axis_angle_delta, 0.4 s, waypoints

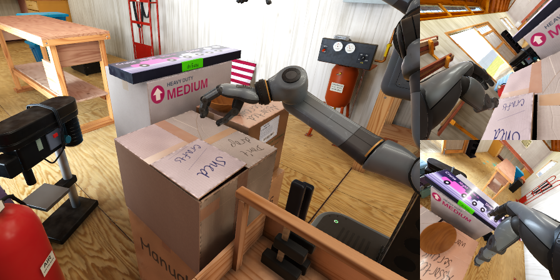R 602 73 1164, 0 0 -100, 100 0 0, 96, tips 17 -13 122, 29 106 124, 6 107 125, -18 107 121. L 437 459 891, 40 38 -83, -72 -43 -54, 30, tips 17 -24 123, 26 -70 124, 6 -71 124, -15 -73 121. Camera 1 955 1200, 58 -64 -50, -73 -68 2

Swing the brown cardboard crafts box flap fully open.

right position: 0.0 0.0 0.0; rotation: 0.61 -0.78 -0.11 0.1
left position: -2.9 -2.6 -5.6; rotation: 0.36 -0.64 0.67 16.0; gripper: 3.5; thumb: -0.1 0.3 0.1; index: 0.0 -0.3 0.1; middle: 0.0 -0.1 0.0; ring: 0.0 0.0 0.0
